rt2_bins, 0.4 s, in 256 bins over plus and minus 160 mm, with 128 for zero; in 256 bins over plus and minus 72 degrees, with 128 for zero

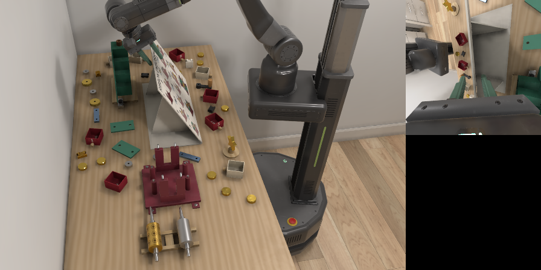R 533 110 253, -49 -12 -86, 84 21 -50, 36. Base. Camera 295 1447 1097, 3 -74 -67, -100 -6 2

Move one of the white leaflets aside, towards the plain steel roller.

0 116 125 107 128 128 128 172 128 128 128
